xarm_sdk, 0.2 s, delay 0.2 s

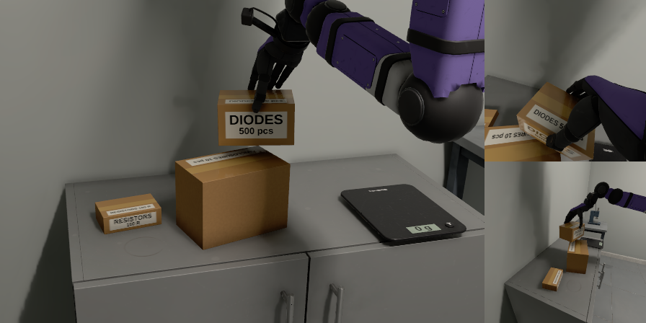R 446 96 234, 7 29 -96, 97 -24 0, 92, tips 15 -4 123, 21 104 118, 4 103 123, -12 105 119, -28 103 97. Camera -645 436 559, 89 -26 -37, -27 -96 2
arm.set_servo_cartesian([445.9, 95.8, 234.4, 179.9, -17.2, 76.3])
arm.set_gripper_position(843)
arm.move_thumb(14.9, -3.7, 123.2)
arm.move_index(20.6, 104.0, 118.4)
arm.move_middle(3.5, 103.5, 122.9)
arm.move_ring(-12.4, 104.8, 118.6)
arm.move_little(-28.0, 102.8, 96.8)

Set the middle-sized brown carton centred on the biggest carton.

arm.set_servo_cartesian([415.6, 126.5, 235.9, 180.2, -18.0, 90.7])
arm.set_gripper_position(710)
arm.move_thumb(13.8, 24.3, 123.3)
arm.move_index(21.6, 94.0, 120.4)
arm.move_middle(4.1, 91.9, 124.1)
arm.move_ring(-12.2, 99.6, 120.6)
arm.move_little(-28.1, 102.0, 97.6)
